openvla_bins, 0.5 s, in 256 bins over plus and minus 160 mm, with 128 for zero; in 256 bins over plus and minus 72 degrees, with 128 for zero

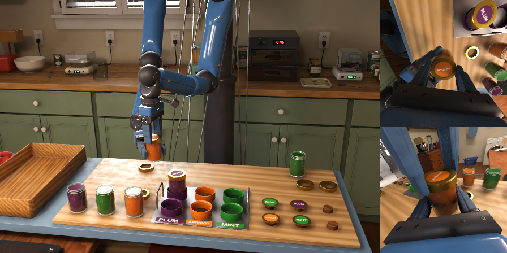R -129 92 1457, 35 49 -80, -94 14 -32, 60. L -132 37 1443, 2 93 36, -42 33 -84, 59. Base. Camera 731, -2 -93 -36

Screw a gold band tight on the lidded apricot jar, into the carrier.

128 128 128 128 128 128 137 128 129 129 129 164 142 135 128 128 128
